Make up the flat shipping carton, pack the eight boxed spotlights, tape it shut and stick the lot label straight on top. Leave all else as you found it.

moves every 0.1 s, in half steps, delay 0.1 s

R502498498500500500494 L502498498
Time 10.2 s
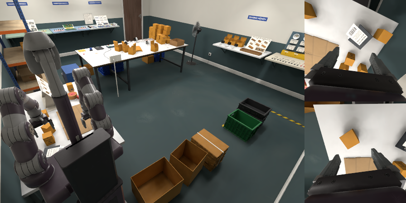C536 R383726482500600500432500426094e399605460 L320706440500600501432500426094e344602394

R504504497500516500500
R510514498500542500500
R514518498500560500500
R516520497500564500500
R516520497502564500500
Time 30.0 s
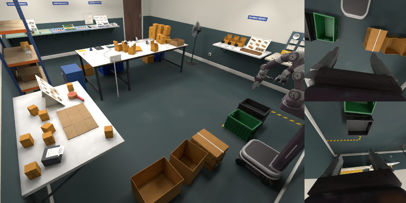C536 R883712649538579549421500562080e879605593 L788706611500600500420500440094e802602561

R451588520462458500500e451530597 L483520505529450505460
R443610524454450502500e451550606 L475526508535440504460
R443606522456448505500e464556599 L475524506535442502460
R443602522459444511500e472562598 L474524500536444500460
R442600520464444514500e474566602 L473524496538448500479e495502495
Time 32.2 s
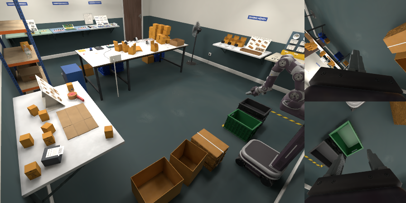C536 R855761660498600506404500473070e861636644 L773727613476572565463555425000e791617566

hold
hold
R494510503500492498500 L496510499501502494500
R489520506497486496500 L494520499500506486500
R483524507493484497500 L491524497499508482500
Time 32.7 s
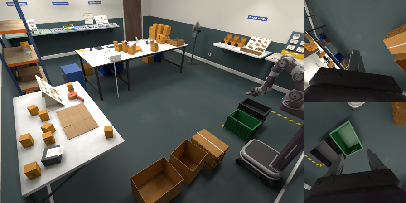C536 R855762661499600506405501469070e861637644 L773728612479573566464557426000e790617566

R483522509493482497500 L489522498501508484500
R484522513494482499500e492516503 L491522495501508484500e460522492
R485524509494482499500e494534501 L493522495501508484500
R485524509494480501500 L493522493499510484500
R483534505489480510500 L490530489491518483500
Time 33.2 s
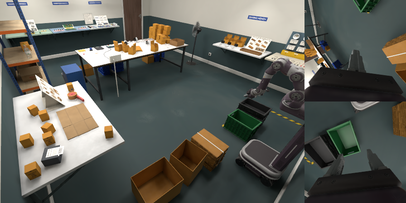C536 R850770664500600499412500452070e857646647 L770736612498575566467562429000e778624565

R476548504487480518500 L489542486485524482500
R474552504487480522500 L489546484483526483500
R482534501491486518500 L483564470476532488500
L474592454467540495500
R500500498501498504500 L457608448463544506500
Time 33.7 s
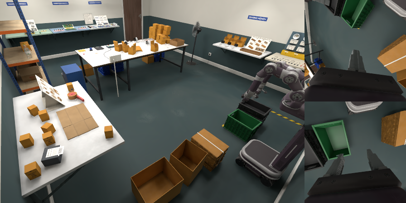C536 R844780665487599489421483441070e860657650 L766750607522584550457554427000e766632566

L440610453464544516500
L437612460466542526500
L445614462469542532500
L465582473480530526500
L486532490494512513500
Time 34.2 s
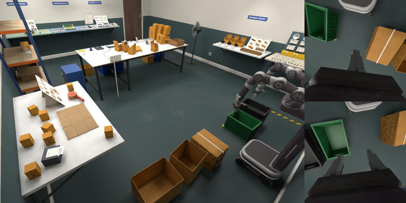C536 R844780665486598490421483441070e860658651 L751781595518598512424521439000e756656573

hold
hold
hold
hold
hold
L504498497
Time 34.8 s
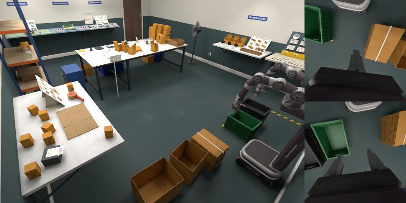C536 R844780665486598490421483441070e860658651 L750782595514598511422518441000e757659575

hold
L504498499
hold
hold
R500496498 L502496498
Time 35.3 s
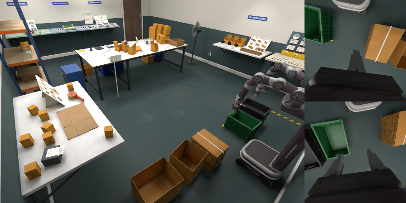C536 R844780665486598490421483441070e860658651 L750782595514598511422518441000e757659575

R500488498e500492500 L502488498e500492502
R502476498e500480500 L502476498e500478502
R502462498e500466500 L502462498e500466502
R502450498e500454500 L500450498e502456500
R500446500e500452500 L500448498e502452500
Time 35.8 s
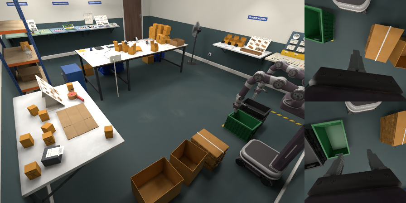C536 R844775665486598489421483441070e860653651 L751778595514598511422518441000e757654575

R502452498e500456500 L502454498e500456502
R502456498e500460500 L502456498e500460502
R502462498e500466500 L502462498e502464502
R500466498e500470500 L502466498e500468502
R500470498e498472500 L502470498e501472504
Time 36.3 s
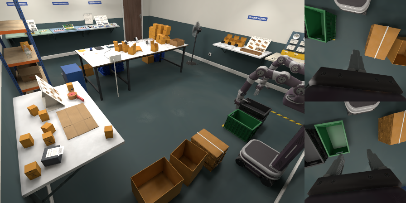C536 R844763665486598490421483441070e860640650 L750765595514598511422518441000e757642574

R502462498e500464500 L502462498e502464502
R502462498e500466500 L502462498e502466502
R502464498e498470500 L502466498e500468502
R502466498e498468500 L502466498e501468504
R500464498e500468502 L502464500e502468502
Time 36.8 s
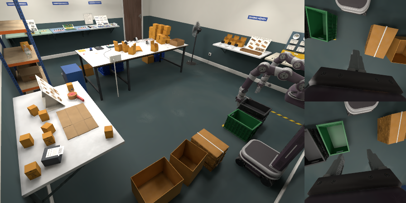C536 R844754665486598490421483441070e860631650 L750756595514598511422518441000e757633575

R500472498e498476502 L500472500e502476502
R502486498 L502486498
hold
hold
hold
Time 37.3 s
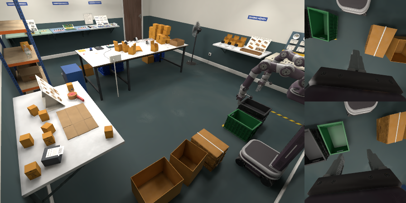C536 R844748665486598489421483441070e860626651 L751751595514598511422518441000e757628575

hold
hold
B502499500
B505499500
B509500500
B513500500
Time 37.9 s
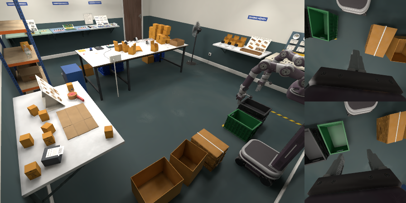C536 R844748666486598490421483441070e860626652 L750751596514598511422518441000e757628576

B518500500
B522500500
B525500500
B529499500
B533499500
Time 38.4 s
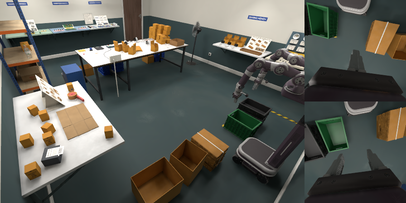C536 R837748675486598490421483441070e854626660 L743751605514598511422518441000e750628584

B536499499
B539500499
B543500500
B546499500
B549499500
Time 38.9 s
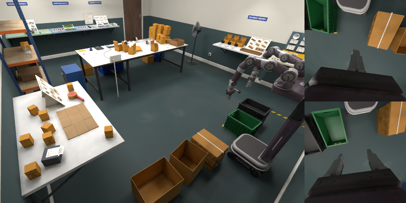C536 R823748695486598490421483441070e839626680 L729751625514598511422518441000e736628605

B551499500
B554499500
B556499500
B558499499
B560499499
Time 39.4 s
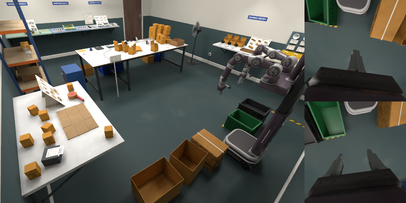C536 R808748716486598490421483441070e825626699 L714751647514598511421518441000e722628623

B560499500
B563499500
B564499500
B565499500
B566499499
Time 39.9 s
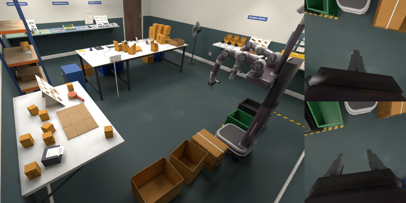C536 R788748744486598490421483441070e806626727 L694751674514598511421518441000e702628651

B565499499
B565499500
B566499500
B564499500
B564499500
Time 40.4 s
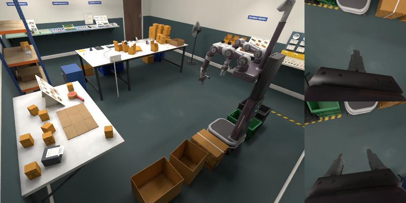C536 R765748776486598490421483441070e781626762 L671751707514598511421518441000e677628686

B564499499
B563499499
B561499500
B559499500
R502498498 B557499500
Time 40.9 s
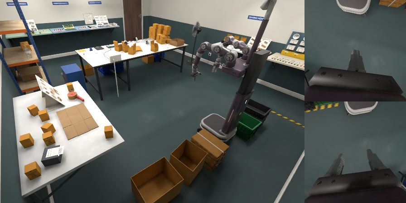C536 R747748801486598490421483441070e765626784 L653751732514598511421518441000e661628709

B554499500
B552499499
B551499499
B547500500
B545500500
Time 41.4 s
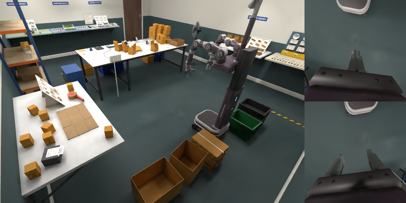C536 R731748825486598490421483441070e748626808 L637751756514598511421518441000e644627733

B542499500
B538499500
B534500500
B531500500
B528499500
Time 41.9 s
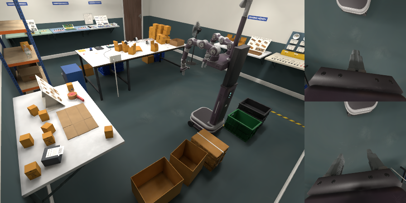C536 R718748842486598490421483441070e735626826 L624751773514598511421518441000e631627751

B524499500
B520500500
B516500499
B512500499
B507500500
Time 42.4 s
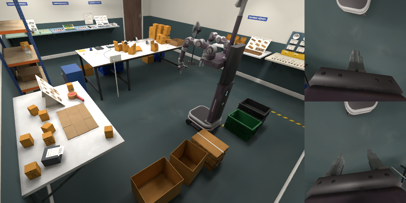C536 R712748851486598490421483442070e728626836 L618751782514598511421518441000e624627761

B504500500
B502500501
B503502503
B506504505
B509505507
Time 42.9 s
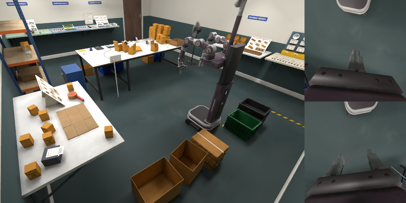C536 R710748852486598490421482441070e726626838 L616750783514598511421518441000e622627762

B512507509
B515508511
B518510513
B521512516
B524514518
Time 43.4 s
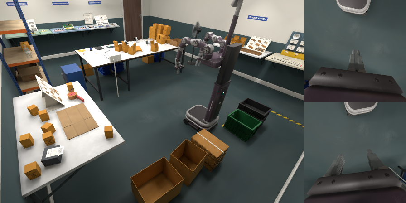C536 R696748856486598489424482438070e714626841 L605751782514598511424518438000e614628762

B527515520
B530517522
B532519524
B535520526
B537521528
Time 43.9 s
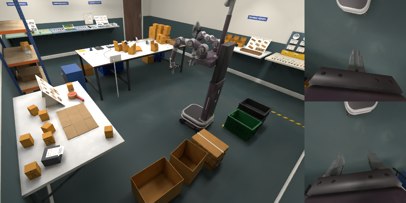C536 R668748860487598488429482432070e689626847 L584751779513598512429518432000e595628760

B540523530
B542525532
B545526534
B546527535
B548528536
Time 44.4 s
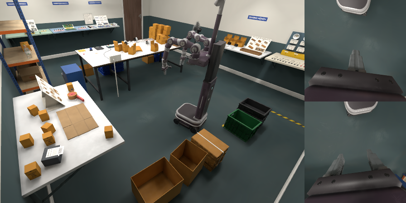C536 R628748861489598486438483424070e651626851 L554751771511598514438518424000e568628753

B550530538
B551531539
B554532541
B556533542
B557534542
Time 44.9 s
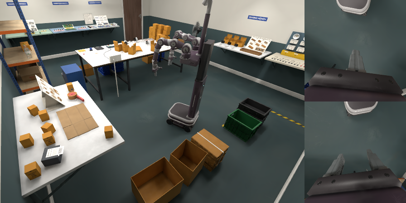C536 R578748857491598485450483415070e603626850 L518751756509598515450518415000e535628741

B558535543
B558535545
B560536546
B561537546
B562538547
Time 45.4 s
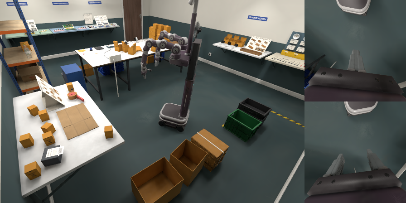C536 R522748843494598484465483408070e549626840 L480751733506598517465518408000e500628722

B563538548
B564538548
B565539549
B564539549
B564539549
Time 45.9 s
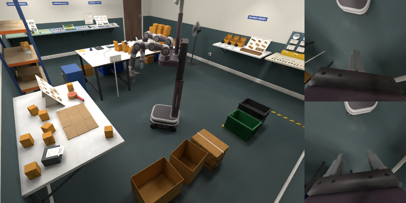C536 R465748817497598483482482403070e492626819 L444751702503598518483518403000e466628694

B564539549
B565540549
B565540549
B564539549
B564539549
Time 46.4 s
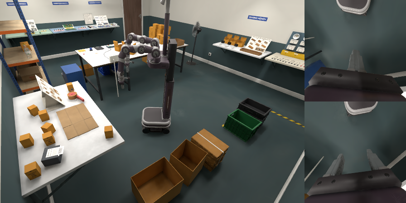C536 R414748780500598483501483402070e440626788 L414751663500598518501518402000e437628660

B563538548
B563538548
B562537547
B561536546
B560536545
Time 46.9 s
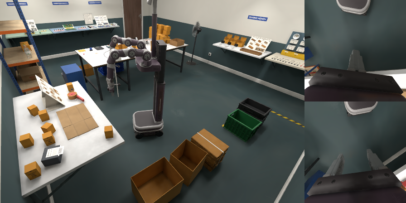C536 R371748736503598483518483403070e395626748 L392751621496598517519518403000e416627621

B557535544
B557534543
B556533542
B554533541
B552532540
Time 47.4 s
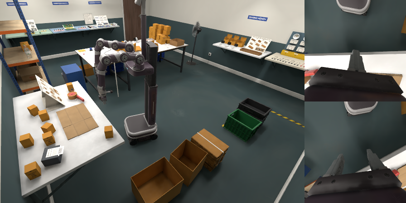C536 R340748690506598484534483408070e361626705 L380751580494598517535518408000e402627584

B550529538
B549528537
B547528535
B544526533
B542524531
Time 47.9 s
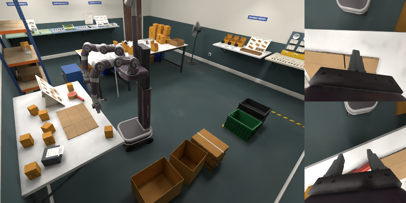C536 R319748647508598485547483413070e338626664 L374751543491598516547518414000e396627550

B540523530
B537522528
B535521527
B532519525
B530518523
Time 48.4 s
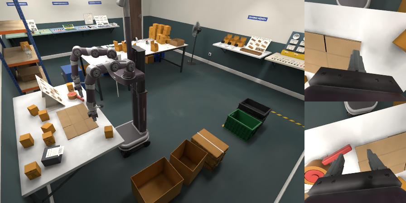C536 R308748612510598486556483419070e324626630 L374751515490598515556518419000e395627523

B527516520
B525514518
B522512516
B519510514
B516509512
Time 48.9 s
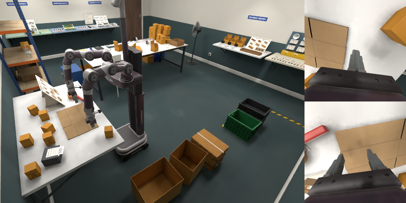C536 R302748586511598487562483423070e316626603 L375751495489598514562518424000e396627503

B513507510
B510505507
B507504505
hold
hold
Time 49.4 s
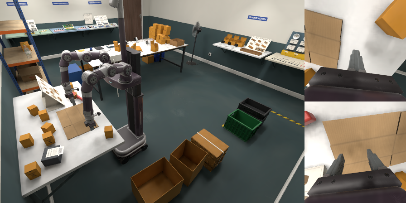C536 R301748578511598487564483425070e314626595 L376751489488598514564518425000e396627497

hold
hold
hold
hold
R477498518500504500500 L469498511500504500500
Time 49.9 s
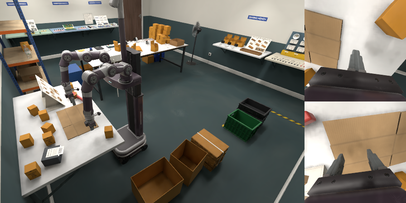C536 R301748578511598487564483425070e314626595 L376751489488598513564518425000e396628497

R452498538500506500500 L437498523500506500500
R441500548500508500500 L424498529500508500500
R444500544500506502500 L427498526498508500500
R466498526500504502500 L456498515
R491496508 L488498504
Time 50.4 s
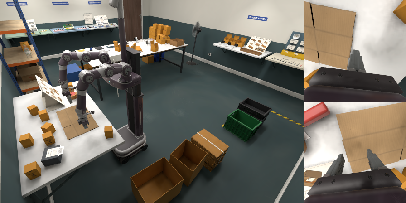C536 R288749588511598486560482422070e310629604 L360751495490599513560517422000e388630504

hold
L504498499
hold
hold
L502498500
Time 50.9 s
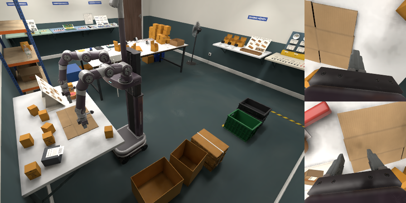C536 R288748588510599486559483421070e310629605 L359751495489598513560517422000e387630505

L502498498
hold
hold
hold
hold
R508498497 L510498498 B501499499
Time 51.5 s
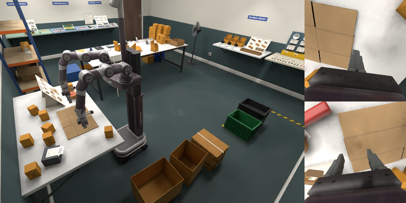C536 R288748588510599486559483421070e310629605 L359751494489598513560517422000e387630505

R515498491500498500500 L519498495500498500500 B503496497
R520498485 L525498492 B505493495
R521500482500498500500 L531498491500498500500 B506491493
R525500482500496500500 L537498488500496500500 B507490492
R531498479 L540498487 B507489491
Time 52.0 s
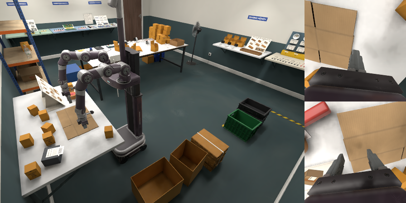C536 R288748588510599487560483421070e308628604 L360750494489598514560518422000e385629504

R533498478500496498500 L543498489500496500500 B507489491
R529496479 L541498489 B507489492
R525498482500498500500 L535500490500498498500 B507491493
R520498487498498500500 L527500491500498498500 B505493494
R513498492498498500500 L517498495500498500500 B503495496
